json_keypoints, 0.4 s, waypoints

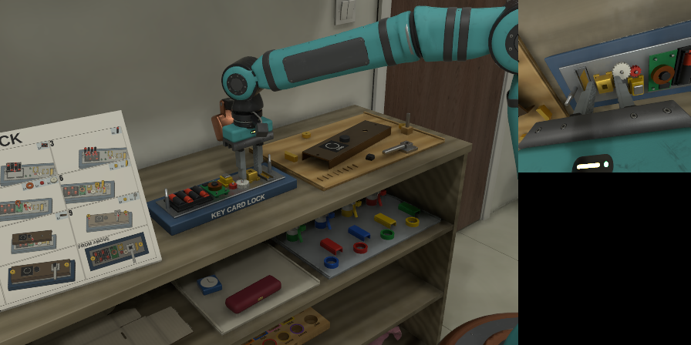R 731 166 53, 0 0 -100, 30 95 0, 34. Base. Camera 32 1051 592, 54 -72 -43, -81 -59 -4
{"arm": {"points": [731.3, 166.3, 173.1, 722.6, 140.2, 53.2, 739.0, 191.8, 53.0]}, "base": [0.0, 0.0, 0.000]}

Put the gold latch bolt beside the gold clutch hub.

{"arm": {"points": [732.2, 159.9, 217.5, 723.6, 133.5, 97.6, 739.9, 185.2, 97.3]}, "base": [0.0, -0.2, 0.000]}
